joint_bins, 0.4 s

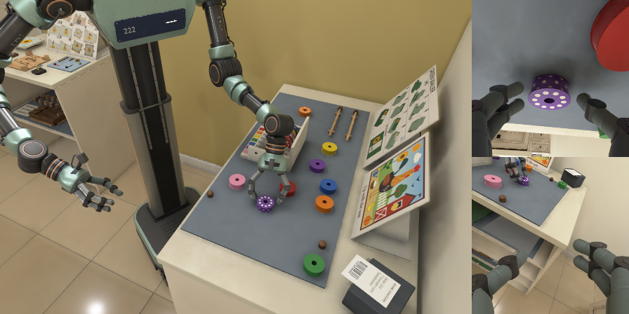R joints -36 50 105 121 -25 -25, 406 -309 125, 67 58 -47, 74 -55 37, 56, tips 0 -37 145, 12 36 146, -12 37 147. L joints 20 -5 67 20 -68 -145, 596 104 35, 32 -40 -86, 78 63 0, 64, tips 0 41 145, 12 -40 146, -12 -40 147. Torso joints 907. Base. Camera 1082 -358 782, -62 43 -66, 57 82 0

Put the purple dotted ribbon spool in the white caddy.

129 127 128 126 127 130 114 128 128 128 128 128 128 128 128 128 129 129 120 130 134 126 82 128 121 128 128 134 128 128 134 128 128 128 128 128
